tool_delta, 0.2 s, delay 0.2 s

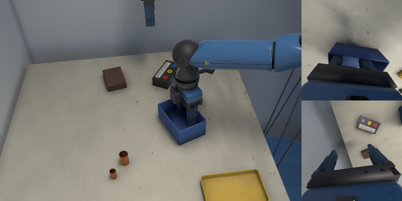R -42 607 1082, 0 100 0, 0 0 -100, 94. L 55 785 784, 0 100 0, 44 0 -90, 46. Camera 803, -5 67 74, 100 7 0

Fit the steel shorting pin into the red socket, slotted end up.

R500500500 L500500502500500500494
